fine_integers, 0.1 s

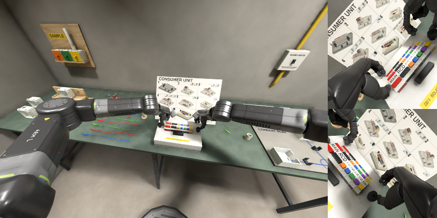R 546 -119 86, 0 0 -100, 95 31 0, 34, tips 11 25 123, 24 74 125, 6 74 125, -10 40 66, -22 40 59. L 539 88 88, 0 0 -100, -95 31 0, 35, tips 19 -25 124, 24 -74 125, 6 -74 125, -10 -40 66, -21 -39 59. Base. Head 10 39. Camera 90 12 573, 75 13 -65, 17 -99 -1
54649,-11857,8649,-18447,-25379,29,3384,1122,2541,12332,2392,7430,12540,595,7420,12516,-986,4000,6597,-2170,3953,5918,53865,8802,8840,-18437,25422,7,3452,1940,-2489,12383,2351,-7445,12523,628,-7436,12497,-975,-4039,6630,-2106,-3941,5946,0,0,0,1685,6799

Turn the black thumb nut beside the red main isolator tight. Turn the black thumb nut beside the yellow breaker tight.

53491,-11415,8663,-18432,-25407,43,4244,1122,1642,12432,2391,7456,12550,591,7395,12519,-989,3993,6598,-2173,3970,5912,52787,9363,9166,-18473,25382,8,4301,2040,-1589,12483,2349,-7450,12521,622,-7384,12490,-980,-3974,6559,-2080,-3935,5938,-23,-20,3,1671,6798
